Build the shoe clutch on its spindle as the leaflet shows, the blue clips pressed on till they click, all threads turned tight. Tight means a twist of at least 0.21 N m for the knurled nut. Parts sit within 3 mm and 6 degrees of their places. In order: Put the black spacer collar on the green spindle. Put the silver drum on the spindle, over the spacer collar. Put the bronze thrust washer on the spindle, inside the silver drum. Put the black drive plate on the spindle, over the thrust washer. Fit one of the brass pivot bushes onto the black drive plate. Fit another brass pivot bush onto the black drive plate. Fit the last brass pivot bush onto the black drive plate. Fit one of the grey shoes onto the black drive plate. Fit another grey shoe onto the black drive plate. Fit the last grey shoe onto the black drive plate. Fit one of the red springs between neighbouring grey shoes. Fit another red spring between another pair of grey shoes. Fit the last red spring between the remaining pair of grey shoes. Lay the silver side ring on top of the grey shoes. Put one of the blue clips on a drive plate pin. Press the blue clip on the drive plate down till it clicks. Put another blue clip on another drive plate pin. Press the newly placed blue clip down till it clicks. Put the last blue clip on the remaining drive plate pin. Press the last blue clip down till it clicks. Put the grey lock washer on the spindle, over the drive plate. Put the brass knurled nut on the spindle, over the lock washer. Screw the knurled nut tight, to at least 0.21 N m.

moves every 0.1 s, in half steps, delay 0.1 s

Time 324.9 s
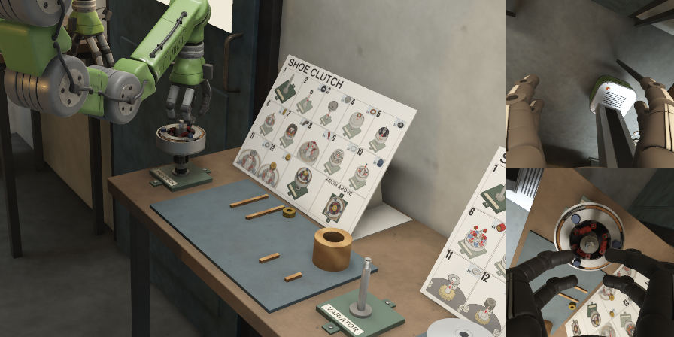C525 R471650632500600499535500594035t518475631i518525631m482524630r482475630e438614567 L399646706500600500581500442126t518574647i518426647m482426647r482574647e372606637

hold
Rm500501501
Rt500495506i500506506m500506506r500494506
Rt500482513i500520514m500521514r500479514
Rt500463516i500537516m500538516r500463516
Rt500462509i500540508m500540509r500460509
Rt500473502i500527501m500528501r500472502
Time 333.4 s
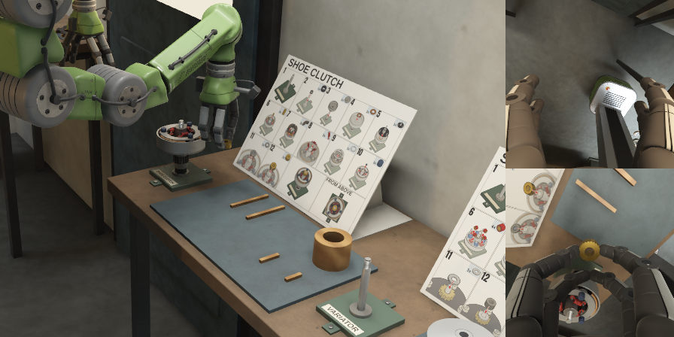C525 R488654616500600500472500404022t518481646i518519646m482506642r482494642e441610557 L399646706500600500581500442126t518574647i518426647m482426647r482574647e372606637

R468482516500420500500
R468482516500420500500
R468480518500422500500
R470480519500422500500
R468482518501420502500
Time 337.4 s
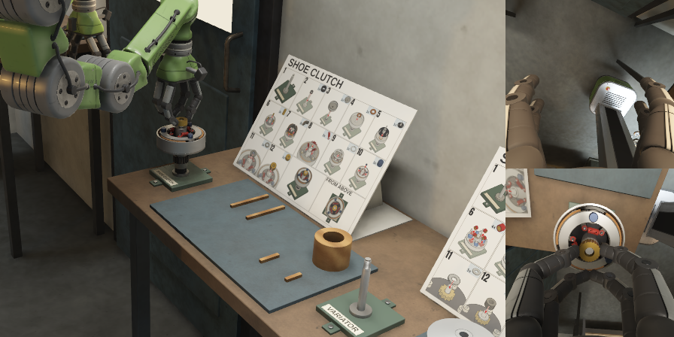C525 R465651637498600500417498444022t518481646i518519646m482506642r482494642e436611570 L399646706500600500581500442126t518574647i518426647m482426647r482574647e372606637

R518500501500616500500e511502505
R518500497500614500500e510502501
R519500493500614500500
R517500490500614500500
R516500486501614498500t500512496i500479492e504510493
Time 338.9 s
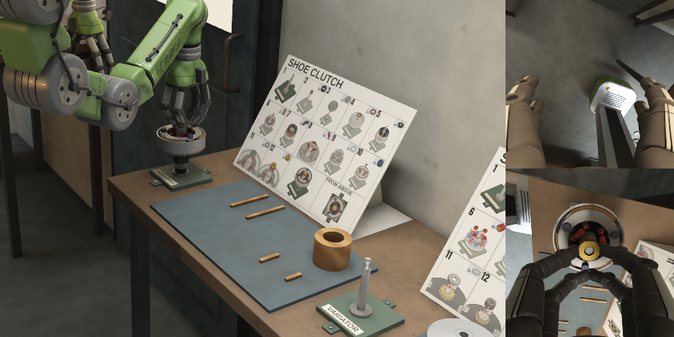C525 R470651630502600501581498559022t518480646i518518646m482506642r482494642e436617565 L399646706500600500581500442126t518574647i518426647m482426647r482574647e372606637

R500500494498516499500t500499500i500502500m500501500
R506500500498460499500i500502500m500502500r500498500
R511500505500416500500t500499500i500503500m500502500r500498500
R510498509502396501500t500496500i500505500m500508501r500492501
R509498511502388501500t500495500m500513503r500488503
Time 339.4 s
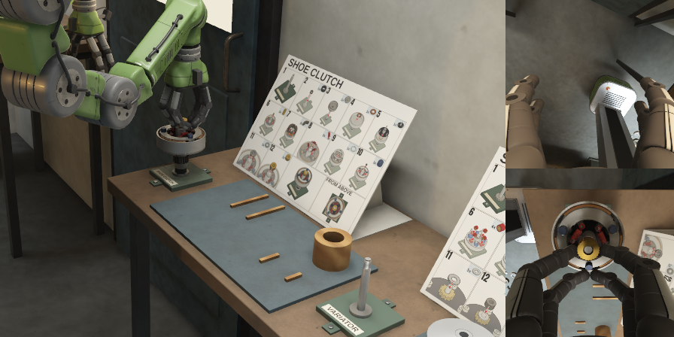C525 R471651630501600500567499574028t518477647i518521646m482509642r482491642e437615566 L399646706500600500581500442126t518574647i518426647m482426647r482574647e372606637

R505498512500386500500t500497500m500513503r500488503
R503496513501386498500t500501500i500501501m500509503r500491503
R498496516502386499500m500505502r500494502
R494498515502384501500t500501500m500503501
R492498512500384500500
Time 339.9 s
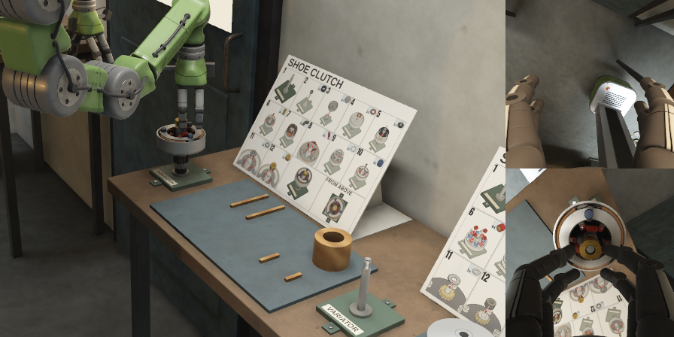C525 R472651634501600502481498598034t518475647i518525647m482523646r482477646e438611567 L399646706500600500581500442126t518574647i518426647m482426647r482574647e372606637

R491498510500386500500
R487500509500386500500m500501500
R482500505500386500500
R481498501500386500500
R482496497502386501500
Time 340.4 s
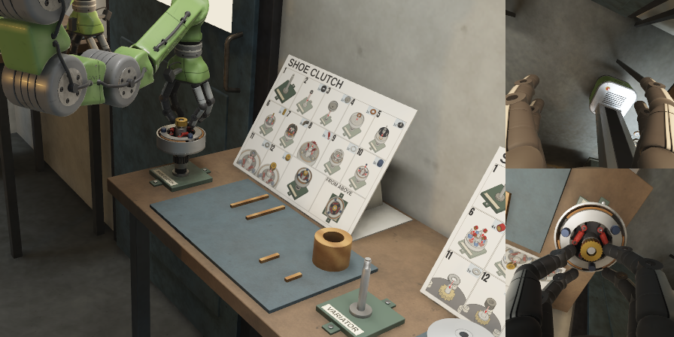C525 R469651637499600501406498533034t518475647i518525647m482525647r482476647e437606569 L399646706500600500581500442126t518574647i518426647m482426647r482574647e372606637

R483498495502386501500
R484500491500386500500
R485500487500386500500
R485498486500386500500
R488498482500386500500
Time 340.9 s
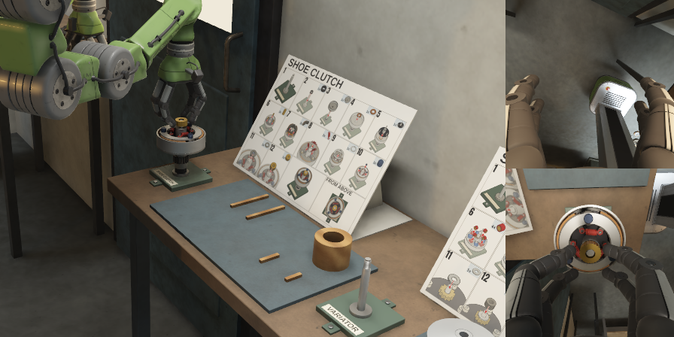C525 R465651636498600499424498435034t518475647i518525647m482525647r482476647e435602567 L399646706500600500581500442126t518574647i518426647m482426647r482574647e372606637

R493498481500384500500
R495500480500386500500
R500500479500386500500
R503500480500386500500
R507498481500386500500
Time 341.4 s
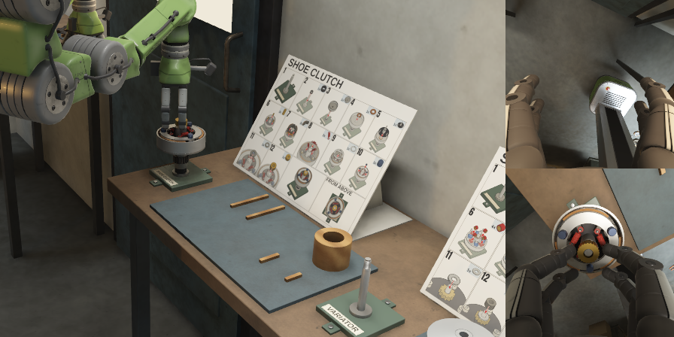C525 R463651632500600498528498404034t518475647i518525647m482525647r482476647e432598562 L399646706500600500581500442126t518574647i518426647m482426647r482574647e372606637

R509498482500386500500t500503500i500496500m500497500r500503500
R513498485500384500500t500509500i500491500m500492500r500508500e502492492
R513498489500388500500t500507500i500494500m500494500r500506500e505502497
R513500491500404500500t500503498i500495498m500496498r500505498
R512500493500426500500t500507496i500490495m500491496r500509496
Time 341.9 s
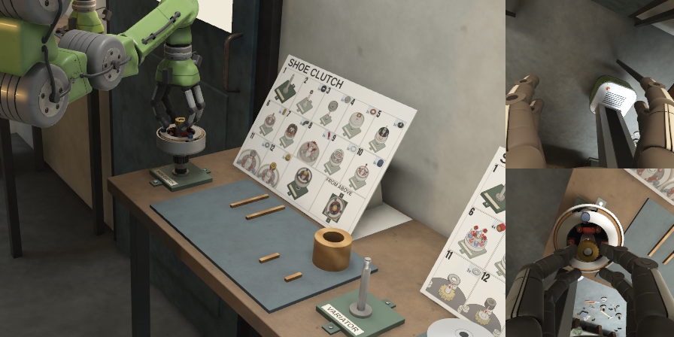C525 R466651629502600499594498465025t518479648i518519647m482519647r482481647e432596560 L399646706500600500581500442126t518574647i518426647m482426647r482574647e372606637

R508498494500458500500t500512494i500483492m500485493r500515493
R503498497500484500500i500485494
Rt500515495i500483494m500490497r500509497
Rm500495499
R499496496500506500500
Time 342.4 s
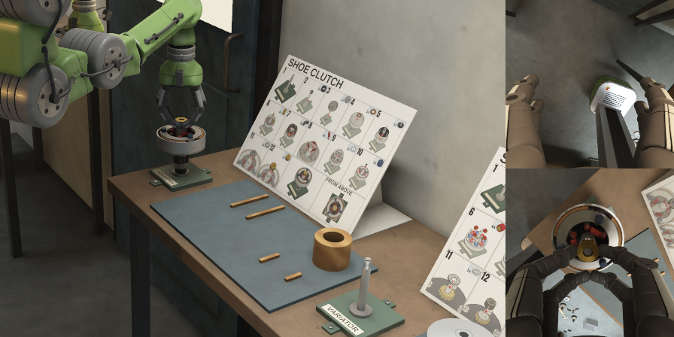C525 R467651629502600499600498500022t519479646i518517645m482506641r482494641e433595560 L399646706500600500581500442126t518574647i518426647m482426647r482574647e372606637

R497498497500528500500
R492498498500556500500
R488496499500586500500
R485498502501606498500
R486498506501614498500
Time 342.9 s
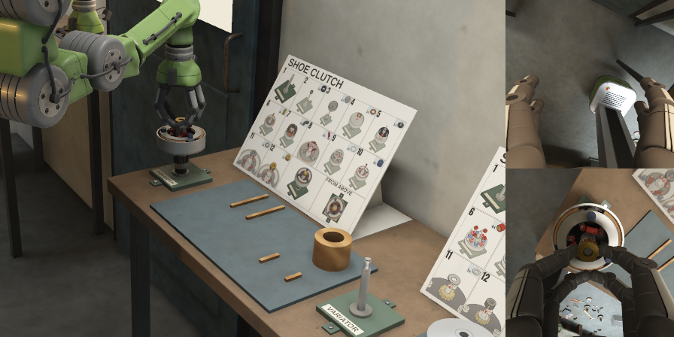C525 R465651629501600498589498455022t519479646i518517646m482506642r482494642e432598561 L399646706500600500581500442126t518574647i518426647m482426647r482574647e372606637

R489496509500616500500
R492496512502616501500
R496498515501616498500
R498496514501616498500
R502496515500616500500
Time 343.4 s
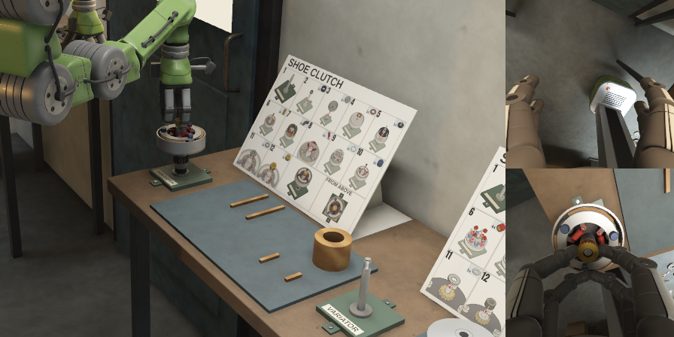C525 R463651633499600498507498400022t518480646i518518646m482506642r482494642e433602564 L399646706500600500581500442126t518574647i518426647m482426647r482574647e372606637

R506498514500616500500
R511496513501616498500
R514496510501616498500t500513495i500481492
R517496507501616498500
R518496503501616498500
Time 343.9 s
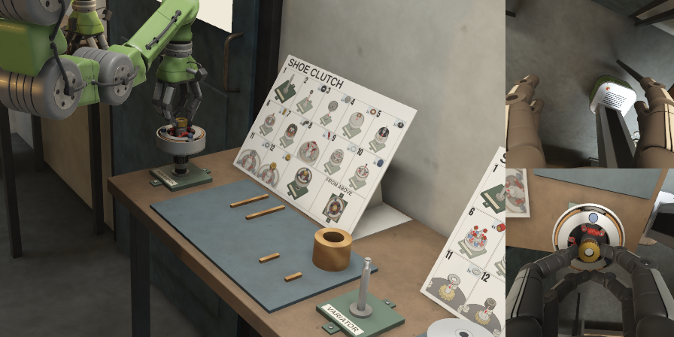C525 R464651636498600499423498436022t518481646i518518646m482506642r482494642e435606568 L399646706500600500581500442126t518574647i518426647m482426647r482574647e372606637

R518496501501616498500
R519496497502616499500
R521496493502616501500
R520494489500616500500
R516496486498616499500
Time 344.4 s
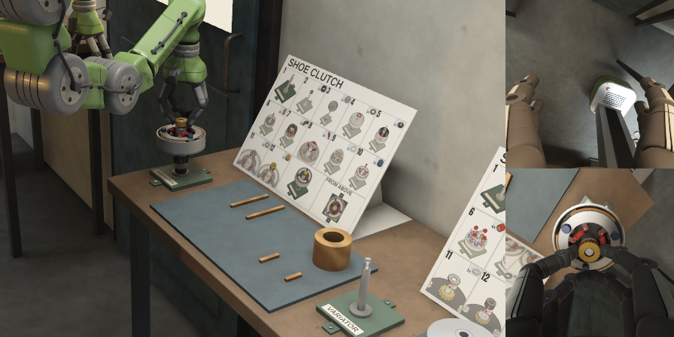C525 R468651637498600502406498534022t518481646i518519646m482506642r482494642e437611570 L399646706500600500581500442126t518574647i518426647m482426647r482574647e372606637

R513496483501616498500
R512494480501614498500
R508494479500614500500
R504494478500616500500
R500494477500616500500
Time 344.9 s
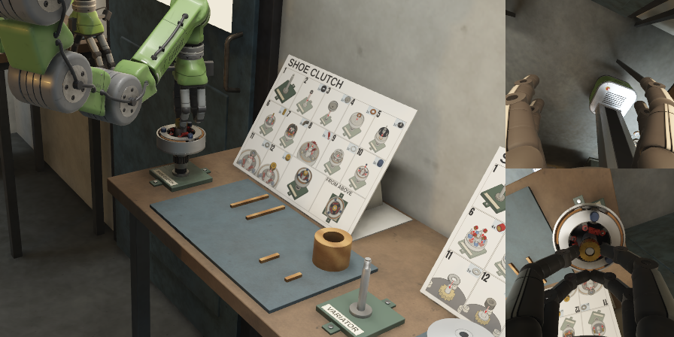C525 R471651634500600502482498598022t518481646i518519646m482506642r482494642e438616568 L399646706500600500581500442126t518574647i518426647m482426647r482574647e372606637

R496496478500616500500
R493494479500614500500
R490494483500612500500t500508497i500484494m500497499r500504499
R489494487500598500500t500503499i500494498m500499499r500501499
R491494489500572500500t500500499i500501500m500501500r500499500
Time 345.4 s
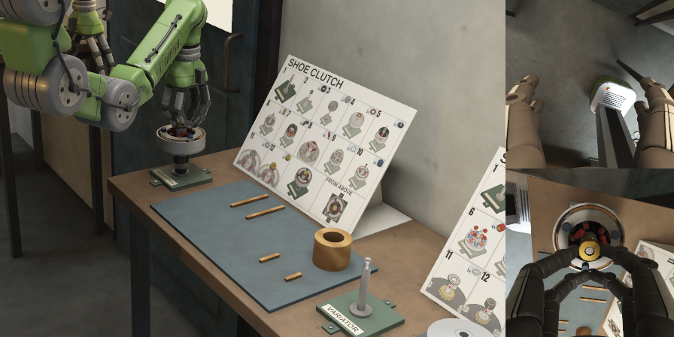C525 R470651629502600500581498559023t518481646i518519646m482507642r482494642e436617565 L399646706500600500581500442126t518574647i518426647m482426647r482574647e372606637

R498496493500516500500t500499500i500502500m500501500
R504498499500460500500t500499500i500502500m500502500r500498500
R511498505500418500500t500498500i500502500m500502500r500497500
R512498510500396500500t500496500i500504500m500508501r500492501
R509498513500386500500t500496500m500512503r500488503
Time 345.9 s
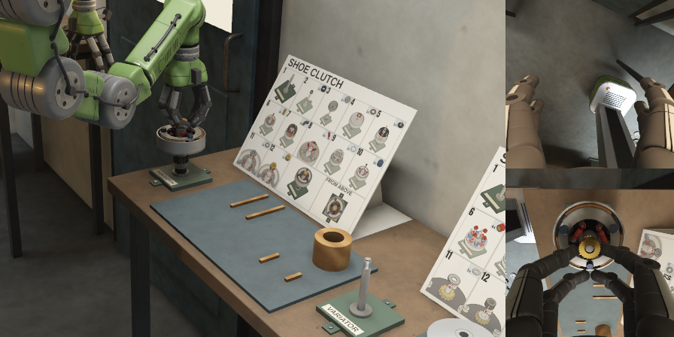C525 R470651629502600500575498566028t518478646i518522647m482509642r482492642e436615565 L399646706500600500581500442126t518574647i518426647m482426647r482574647e372606637

R506498514501384502500t500498500i500502500m500512504r500488504
R503500513501386502500m500509503r500491503
R498498514500386500500r500494502
R494498513501384498500m500503501
R492498512502386501500
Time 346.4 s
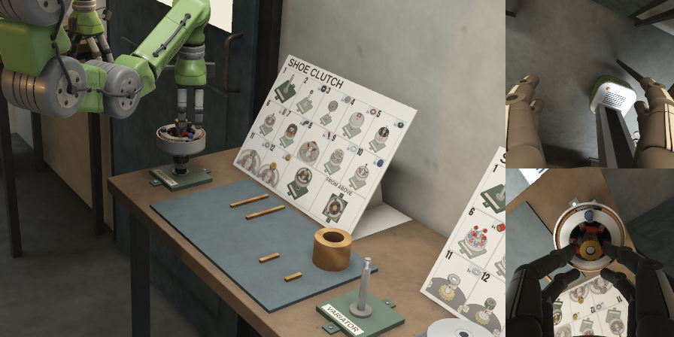C525 R472651634500600501481499598034t518475646i518525647m482523646r482477646e438611567 L399646706500600500581500442126t518574647i518426647m482426647r482574647e372607637

R489498511502386501500
R487498509500386500500m500501500r500499500
R484500504500386500500
R481498501500386500500
R482498499502384501500
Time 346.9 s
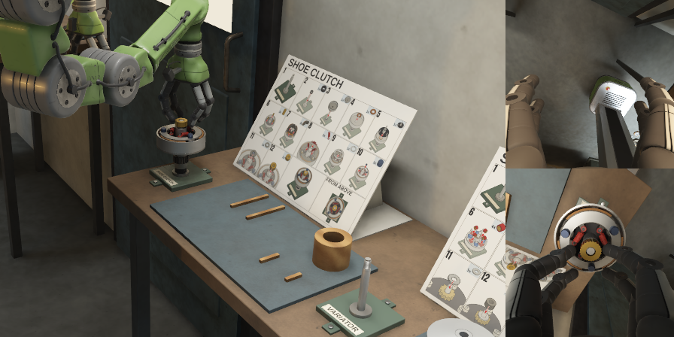C525 R468651637498600501403498523034t518475646i518525647m482525646r482475647e437605569 L399646706500600500581500442126t518574647i518426647m482426647r482574647e372607637

R481498495502384501500
R484498491500386500500
R485498487500386500500
R487498486500386500500
R488500482500386500500
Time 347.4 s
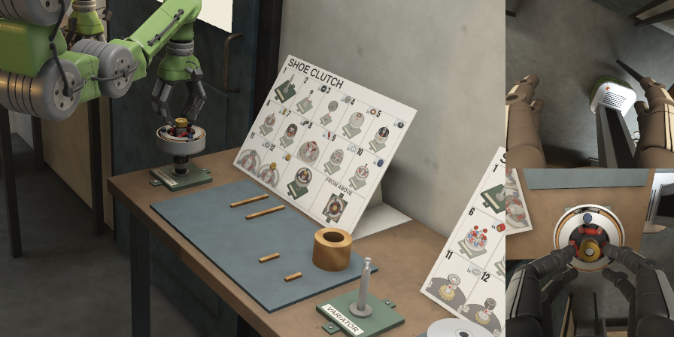C525 R464651636498600499431498428034t518475646i518525647m482525646r482475647e434601566 L399646706500600500581500442126t518574647i518426647m482426647r482574647e372606637

R493498481500386500500
R495498480502386501500
R500498479502386501500
R504500478500384500500
R507500481500384500500
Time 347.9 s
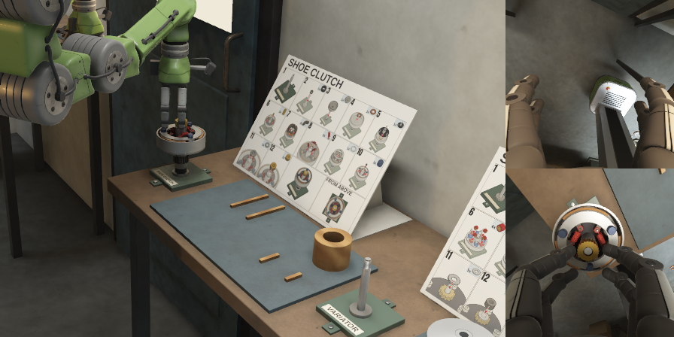C525 R463651632499600498517499401034t518475646i518525647m482525646r482475647e432598563 L399646706500600500581500442126t518574647i518426647m482426647r482574647e372606637

R509500484500386500500t500502500i500497500m500498500r500503500
R513498485500386500500t500508500i500491500m500492500r500508500e502498492
R514498487500388500500t500511500i500489500m500488500r500512500e504502495
R513498491500404500500t500501500i500497499m500497499r500503499e504502499
R512498493500426500500t500504497i500493496m500495497r500506497e504500501
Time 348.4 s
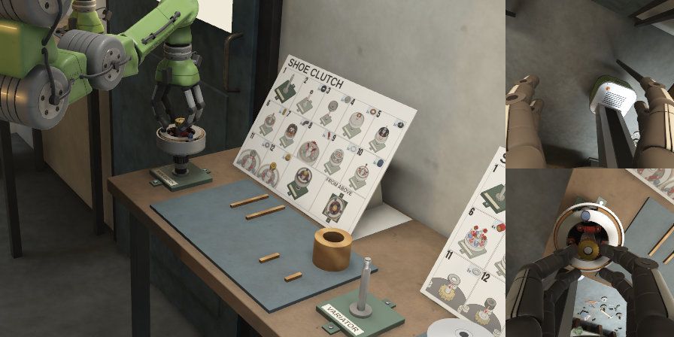C525 R466650629501600499596498473024t519479647i518519648m482517647r482483647e432595559 L399646706500600500581500442126t518574647i518426647m482426647r482574647e372607637

R507500496500456500500t500509495i500485492m500490494r500511494e503502503
Rt500513495i500483493m500487494r500513494
Rt500510497i500488496m500494498r500506498
Rt500506499i500494499m500504503r500496503
R499496498500506500500
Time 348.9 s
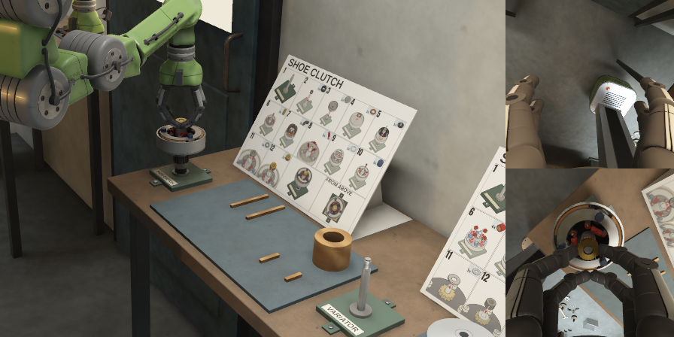C525 R467651628501600499600499500023t519479646i518518645m482507641r482493641e433596560 L399646706500600500581500442126t518574647i518426647m482426647r482574647e372607637

R495498496500528500500i500492498
R492498498500556500500
R487500501501584498500
R484500504501604498500
R485498508500614500500t500508497i500491497m500498499r500502499
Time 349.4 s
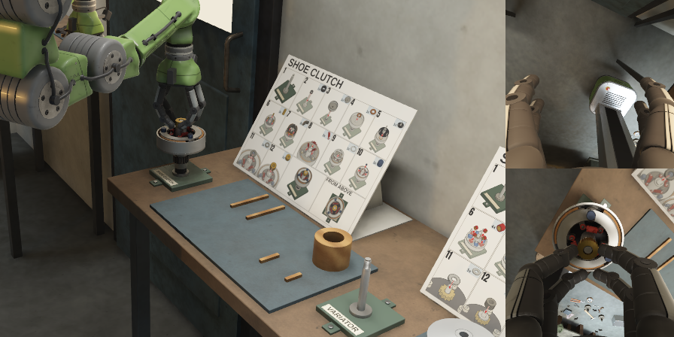C525 R465651629501600498589498455023t518479647i518518646m482512644r482489644e432599560 L399646706500600500581500442126t518574647i518426647m482426647r482574647e372607637

R489500511500616500500t500510496i500489496m500496498r500504498
R492500512500616500500t500511496i500487495m500494497r500506497
R496498513500614500500t500512496i500484494m500494497r500506497
R500498515500614500500t500513495i500483493m500494497r500506497
R504498516501616498500t500514495i500482493m500494498
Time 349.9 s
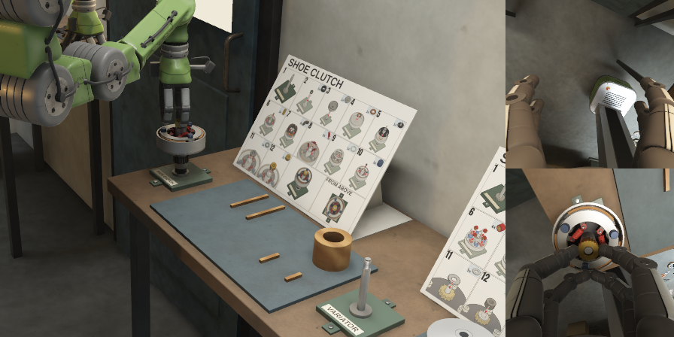C525 R462651633499600498506498400022t518480646i518518646m482507642r482494642e433603565 L399646706500600500581500442126t518574647i518426647m482426647r482574647e372607637

R507498512501616498500m500495498
R509500511501614498500t501513495
R514500510500614500500
R517498507500616500500
R518498503501616498500
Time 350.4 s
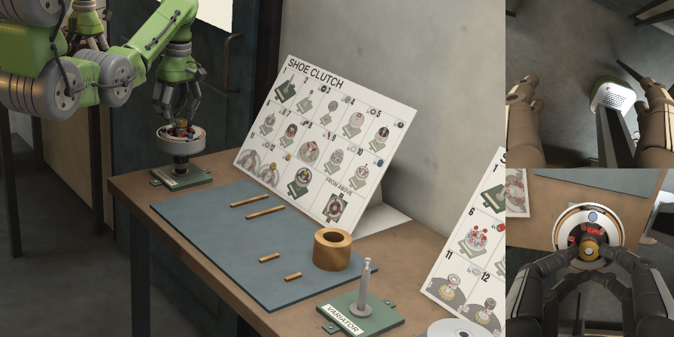C525 R464651637498600499423498436022t518480646i518518646m482506642r482494642e435607568 L399646706500600500581500442126t518574647i518426647m482426647r482574647e372607637

R519500499501614498500
R520500495500614500500
R519498491500614500500
R518500486500616500500
R515500483501616498500e503512497
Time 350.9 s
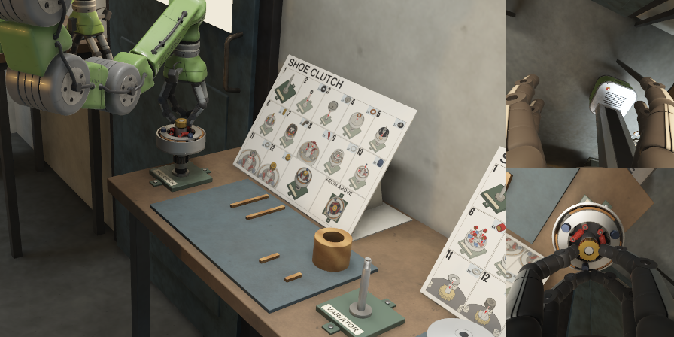C525 R468651638498600501406498534022t518481646i518518646m482506642r482494642e438612570 L399646706500600500581500442126t518574647i518426647m482426647r482574647e372607637

R512500480501614498500e502506494
R508500479500614500500e500502492
R506500479500616500500e499498487 Le501502502
R502500478500614500500
R498500477500614500500
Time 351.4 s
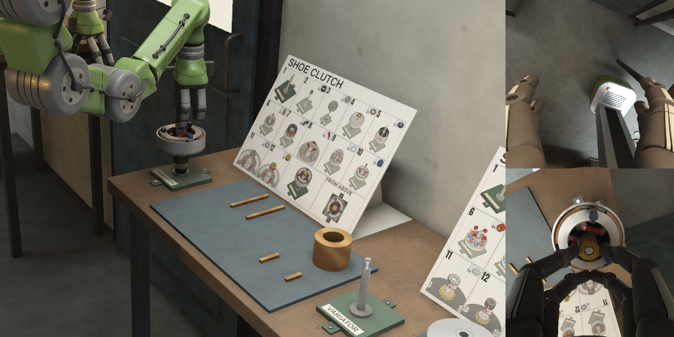C525 R472651634500600502482498598022t518481646i518518646m482506642r482494642e438613568 L399646706500600500581500442126t518574647i518426647m482426647r482574647e372607637

R493500479500614500500
R491500481500614500500
R488500484500612500500t500509497i500485495m500496499r500504499
R487500488500596500500t500503499i500495498m500499499r500501499
R490500491499570502500t500499500i500501500m500501500r500499500
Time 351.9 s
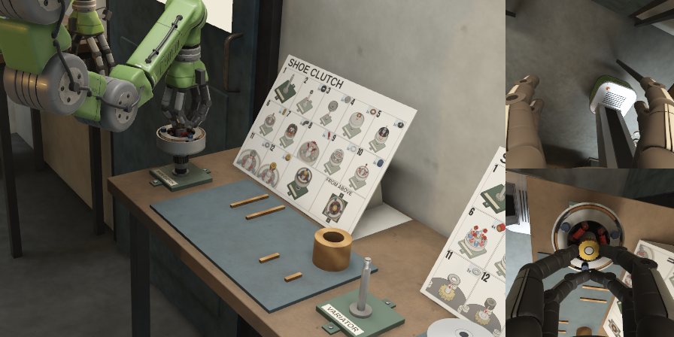C525 R470651630502600501581498558022t518480646i518518646m482507642r482494642e436618565 L399646706500600500581500442126t518574647i518426647m482426647r482574647e372607637

R497500495499516502500i500501500m500501500r500499500
R504498501500460500500t500498500i500501500m500502500r500498500
R509498505500416500500t500498500i500502500m500503500r500498500
R512498510500394500500t500496500i500504500m500504500r500496500
R509498511500386500500t500498500
